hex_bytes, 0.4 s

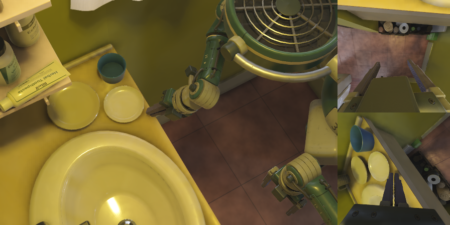R 24 1320 577, -52 84 15, 80 55 -24, 3. L 340 1290 336, 0 100 0, -63 0 78, 80. Camera 2167, 5 92 40, 100 -5 0

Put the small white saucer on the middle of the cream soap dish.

85277076C7FD7C379FC99800800800800800800000
